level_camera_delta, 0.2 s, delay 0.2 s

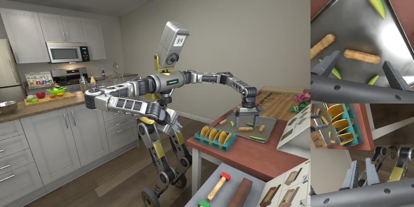R 98 350 679, 58 67 47, -52 74 -42, 17. L 540 428 828, 1 100 0, -100 1 7, 97. Base. Camera 468, -2 29 96, 100 6 0

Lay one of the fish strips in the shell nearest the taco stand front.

L500514500500500500500 B500500500
